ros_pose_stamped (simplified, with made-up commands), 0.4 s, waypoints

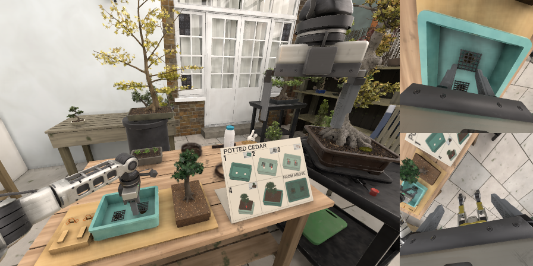R 454 -38 485, 0 0 -100, 0 -100 0, 110. L 449 438 59, 0 0 -100, -80 -60 0, 43. Base. Camera 126 34 569, 86 34 -39, 37 -93 0
right_pose: {position: {x: 0.4544, y: -0.0383, z: 0.4854}, orientation: {x: -1.000, y: 0.000, z: 0.000, w: 0.000}}
right_gripper: {position: 0.1100}
left_pose: {position: {x: 0.4491, y: 0.4376, z: 0.0593}, orientation: {x: 0.893, y: -0.450, z: 0.001, w: 0.000}}
left_gripper: {position: 0.0434}
base: {forward: 0.0000, left: 0.0000, turn_left: 0.000}

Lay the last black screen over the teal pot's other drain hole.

right_pose: {position: {x: 0.4544, y: -0.0381, z: 0.4854}, orientation: {x: -1.000, y: 0.000, z: 0.000, w: 0.000}}
left_pose: {position: {x: 0.4474, y: 0.4400, z: 0.0404}, orientation: {x: 0.893, y: -0.450, z: 0.001, w: 0.000}}
left_gripper: {position: 0.0397}
base: {forward: -0.0002, left: -0.0002, turn_left: 0.000}
